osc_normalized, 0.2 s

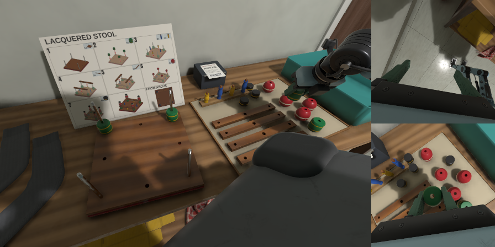R 321 -626 121, 38 -32 -87, -64 -77 0, 40. L 303 548 157, 0 0 -100, 0 -100 0, 110. Base. Head -39 47. Camera 192 -50 462, 53 -43 -73, -63 -78 0

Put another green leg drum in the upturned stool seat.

[0.188, 0.224, 0.029, -0.002, 0.002, 0.122, 0.45, 0.000, 0.000, 0.000, 0.000, 0.000, 0.000, -1.00, 0.000, 0.000, 0.000, 0.000, 0.000]
